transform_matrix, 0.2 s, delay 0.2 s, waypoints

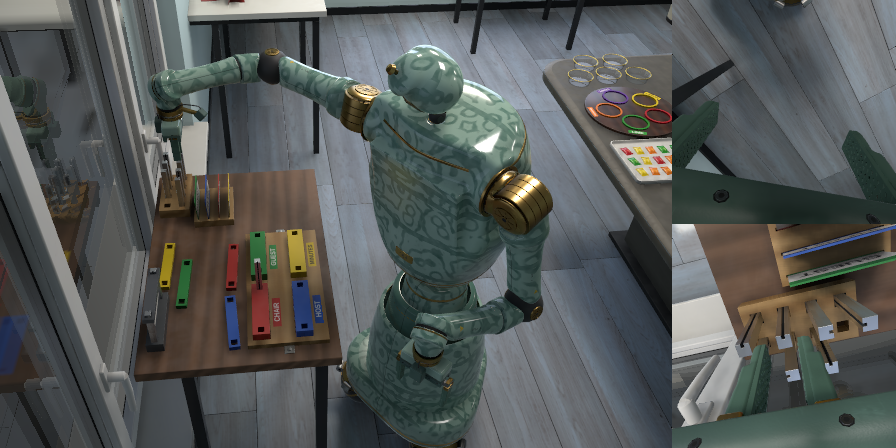R 411 -641 930, 0 0 -100, 57 82 0, 25. L 317 233 685, 0 0 -100, -18 98 0, 110. Base. Camera 1097 776 2029, -50 -55 -67, -75 66 2
right matrix: -0.821 0.571 0.003 0.411 0.571 0.821 0.003 -0.641 -0.001 0.004 -1.000 0.930; gripper: 0.025
left matrix: -0.984 -0.178 0.001 0.317 -0.178 0.984 0.004 0.233 -0.002 0.004 -1.000 0.685; gripper: 0.110
base: 0.000 0.000 0.000

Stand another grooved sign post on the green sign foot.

right matrix: -0.821 0.572 0.001 0.412 0.572 0.821 0.000 -0.641 -0.001 0.000 -1.000 0.902
left matrix: -0.985 -0.170 -0.004 0.318 -0.170 0.985 -0.001 0.234 0.004 -0.001 -1.000 0.685
